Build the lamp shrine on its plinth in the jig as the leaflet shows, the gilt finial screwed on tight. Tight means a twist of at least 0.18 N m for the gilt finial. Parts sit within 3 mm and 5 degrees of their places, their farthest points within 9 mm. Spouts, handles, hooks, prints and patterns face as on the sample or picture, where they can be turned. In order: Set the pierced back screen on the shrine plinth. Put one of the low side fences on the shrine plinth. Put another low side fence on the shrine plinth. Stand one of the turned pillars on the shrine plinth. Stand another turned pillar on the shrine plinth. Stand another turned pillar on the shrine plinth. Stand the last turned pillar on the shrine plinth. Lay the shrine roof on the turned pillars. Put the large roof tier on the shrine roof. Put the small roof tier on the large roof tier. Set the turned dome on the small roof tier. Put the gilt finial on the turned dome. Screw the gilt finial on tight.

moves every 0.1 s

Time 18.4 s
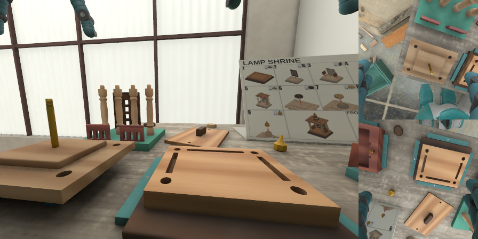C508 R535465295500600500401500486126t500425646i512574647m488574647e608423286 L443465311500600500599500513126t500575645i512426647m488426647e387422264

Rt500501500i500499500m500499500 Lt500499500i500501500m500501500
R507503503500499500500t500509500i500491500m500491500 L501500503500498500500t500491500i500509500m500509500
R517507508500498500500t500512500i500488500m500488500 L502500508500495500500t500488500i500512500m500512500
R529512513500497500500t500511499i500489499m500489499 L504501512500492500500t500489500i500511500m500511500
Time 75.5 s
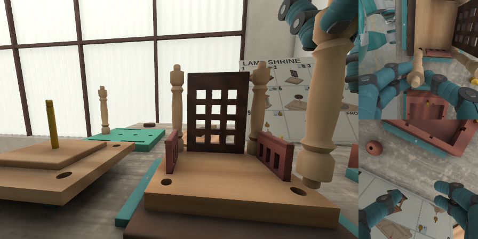C508 R590488320500600500407500464045t500468645i512530646m488530646e632444260 L530481281499600498512502599011t500514644i512484646m488486646e456421289

L497502503
L495504505
L497505504
L499505501
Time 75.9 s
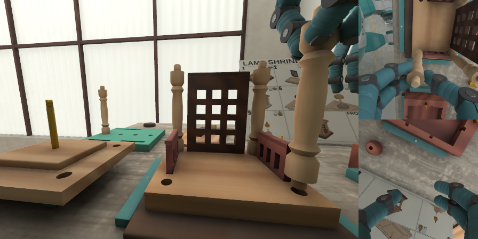C508 R590488320500600500407500464045t500468645i512530646m488530646e632444260 L529483282499600498512502599011t500514644i512484646m488486646e455422290

L500505500
L500505500
L500504500
hold
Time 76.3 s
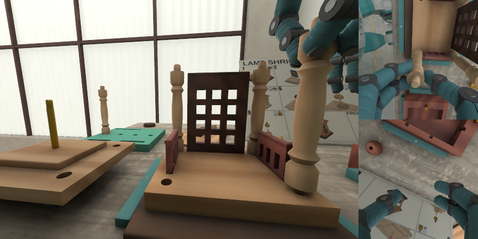C508 R590488320500600500407500464045t500468645i512530646m488530646e632444260 L529485282499600498512502599011t500514644i512484646m488486646e455423291

hold
hold
L500504500
L501507500
L501508500
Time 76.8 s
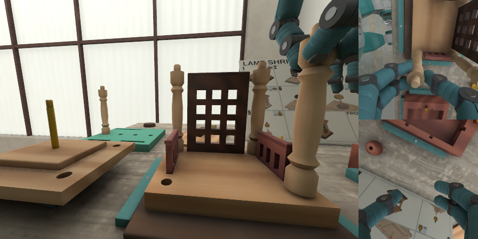C508 R590488320500600500407500464045t500468645i512530646m488530646e632444260 L529486282499600498512502599011t500514644i512484646m488486646e455423291

L501509500
L500510500
L500511500
L500511500t500473484i500522490
hold
L499506500
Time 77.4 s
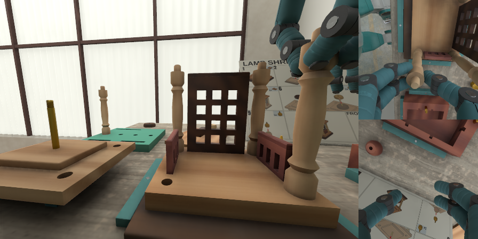C508 R590488320500600500407500464045t500468645i512530646m488530646e633444260 L529487282500600498512502599011t500513644i512484645m488486645e456424291

L499501500
L500501500
L500501500
hold
L500501500
Lt500479489i500517493m500517493
Lt500493497i500506498m500506498
Lt500501500i500499500m500499500
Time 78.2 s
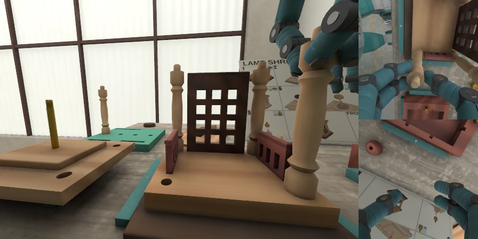C508 R590488320500600500407500464045t500468645i512530646m488530646e632444260 L529487282499600498512502599013t500515644i512484646m488485646e455424291

L500500500500499500500t500502500i500498500m500498500
Lt500502500i500497500m500497500
Lt500503500i500496500m500496500
L500498501t500503500
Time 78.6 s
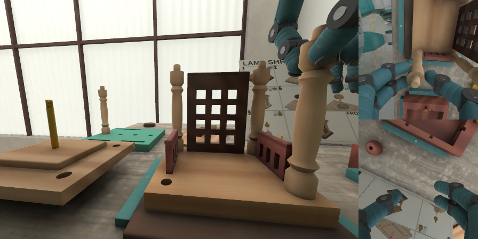C508 R590488320500600500407500464045t500468645i512530646m488530646e632444260 L529486282499600498511503599020t500518644i512480646m488481646e455423291

L499486501t500503500m500497500
L497474502t500504501
L488466509i500499501m500498501
L478463517t500503501m500498501
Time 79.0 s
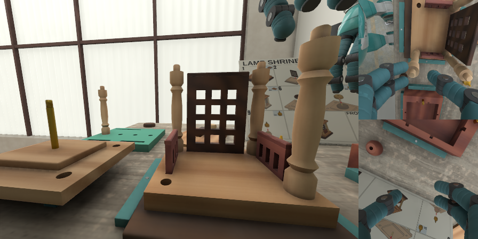C508 R590488320500600500407500464045t500468645i512530646m488530646e632444260 L525475285499600498511502599026t500522645i512478646m488479646e452420289

L470470524
L464480529
L461488531t500501500
L460493532
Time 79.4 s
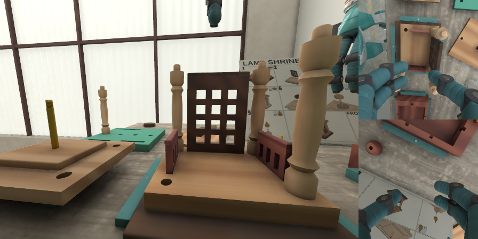C508 R590488320500600500407500464045t500468645i512530646m488530646e632444260 L509466298500600497511503599028t500523645i512478647m488478647e439419289

L459497532501500501500i500499500
L459500532
L460502532
L460503532501500500500
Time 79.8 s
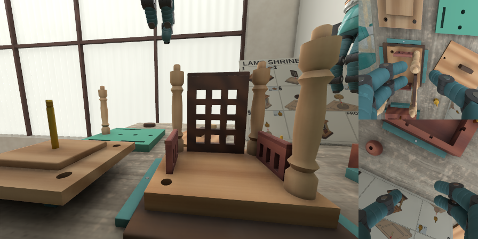C508 R590488320500600500407500464045t500468645i512530646m488530646e632444260 L494466310499600498511502599029t500524645i512477647m488478647e425423290

L460504533
L460505532e477508496
L460506532
L460506532
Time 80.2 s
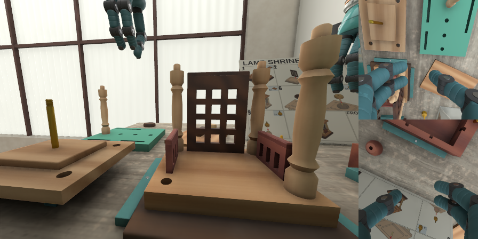C508 R590488320500600500407500464045t500468645i512530646m488530646e632444260 L474469327499600498511502599029t500524645i512477647m488478647e414428289

L460507532
L460507532
L460508532501501500500
L460509531
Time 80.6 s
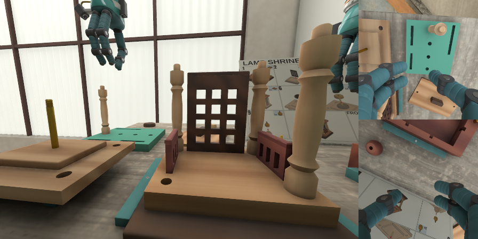C508 R590488320500600500407500464045t500468645i512530646m488530646e632444260 L456472341500600499512501599029t500524645i512477647m488478647e408433288

L464510529
L469512526501500501500
L479513517
L490513508
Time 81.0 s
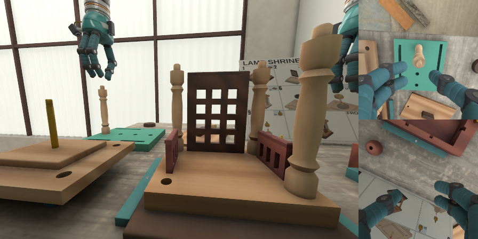C508 R590488320500600500407500464045t500468645i512530646m488530646e632444260 L444477350499600499512501599029t500524645i512477647m488478647e406437289

L496507503
L499503501
hold
hold
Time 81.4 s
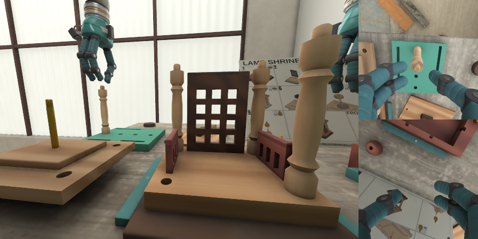C508 R590488320500600500407500464045t500468645i512530646m488530646e632444260 L443479351499600500512501599029t500524645i512477647m488478647e406438289

L501512500i500501500
L501524500
L500525500
L500519500
